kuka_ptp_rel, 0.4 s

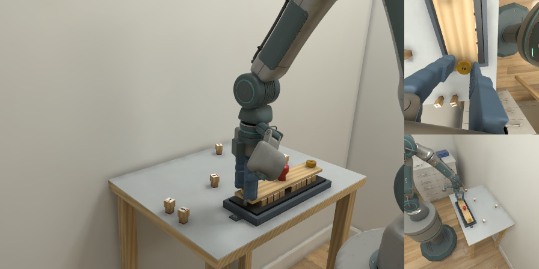R joints 5 17 132 1 31 -64, 413 -32 64, 0 1 -100, -85 52 1, 35. Torso joints 109. Camera -35 643 494, 63 -70 -34, -74 -67 2

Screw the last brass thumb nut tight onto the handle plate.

PTP_REL {A1 1.72, A2 -0.03, A3 0.09, A4 -0.77, A5 -0.22, A6 -48.70}
